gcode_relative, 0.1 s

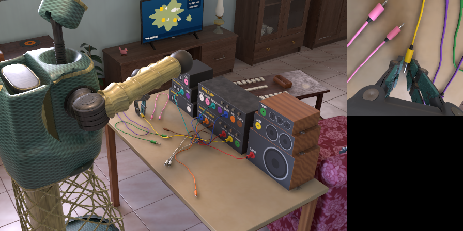R 587 282 22, 0 0 -100, -99 15 0, 20. Base. Camera -526 -1670 1350, 49 70 -52, 83 -56 1

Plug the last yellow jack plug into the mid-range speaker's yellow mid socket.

G91 G1 X0.0 Y0.0 Z0.0 A0.0 B0.0 C0.4 S23.6
